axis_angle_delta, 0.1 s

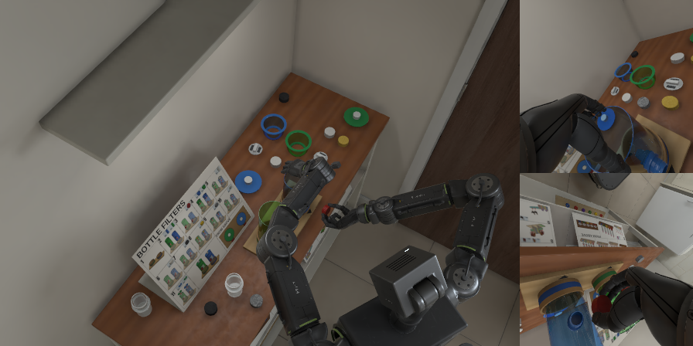R 510 -119 127, 91 36 -18, -40 72 -56, 25, tips 13 20 105, 20 57 105, 5 58 105, -9 36 47, -18 35 43. L 635 -76 193, 0 0 -100, -99 -15 0, 81, tips 12 10 103, 18 -89 104, 3 -88 105, -10 -85 103, -24 -85 87. Base. Camera -113 482 1704, 46 -25 -85, -47 -88 0

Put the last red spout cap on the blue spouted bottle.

right position: 2.1 -0.9 -0.9; rotation: -0.26 -0.81 0.52 14.9; gripper: 1.0; thumb: 0.0 1.2 -0.3; index: -0.2 -0.6 -0.1; middle: 0.0 -0.7 -0.2; ring: 0.0 0.0 0.0; little: 0.0 0.0 0.0
left position: 0.0 0.0 -0.1; rotation: -0.41 0.91 0.00 0.2; gripper: 7.1; thumb: 0.0 -1.5 0.3; index: -0.1 0.9 0.2; middle: 0.0 0.3 0.0; ring: 0.1 0.4 0.1; little: 0.0 0.0 0.0
base: 0.0 0.0 0.0
